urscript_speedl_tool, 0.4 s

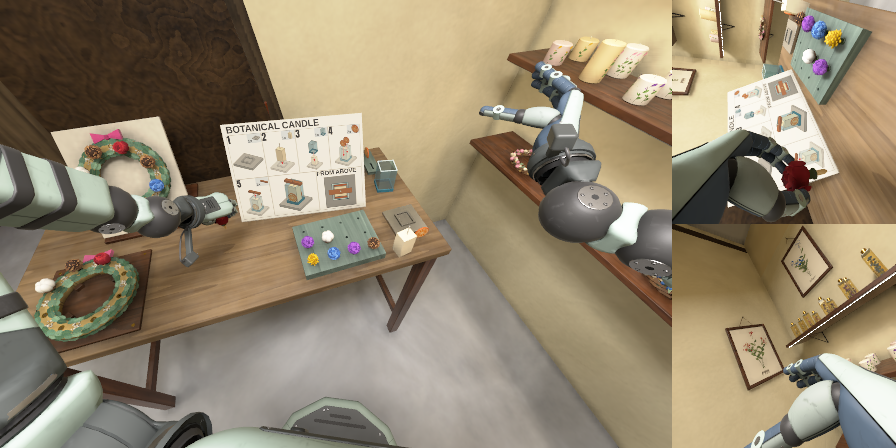R 262 176 396, -50 0 87, 80 -39 46, 81, tips 13 -10 103, 18 89 104, 3 90 105, -11 90 102. L -283 487 420, -36 83 44, -77 1 -64, 29, tips 13 -18 104, 20 -60 105, 5 -59 105, -8 -36 48. Base. Camera 674, 0 77 63, 100 0 0

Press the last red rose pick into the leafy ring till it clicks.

speedl(in_tool([0.001, -0.001, 0.000, 0.00, 0.00, 0.00]), a=5) # right
rq_move(0) # right
set_thumb([0.000, 0.000, 0.000]) # right
set_index([0.000, 0.000, 0.000]) # right
set_middle([0.000, 0.000, 0.000]) # right
set_ring([0.000, 0.000, 0.000]) # right
speedl(in_tool([-0.083, 0.228, 0.049, -0.09, 0.00, -0.15]), a=5) # left
rq_move(212) # left
set_thumb([0.000, 0.000, 0.000]) # left
set_index([0.000, 0.000, 0.000]) # left
set_middle([0.000, 0.000, 0.000]) # left
set_ring([0.000, 0.000, 0.000]) # left
set_base([0.000, 0.000, 0.000])
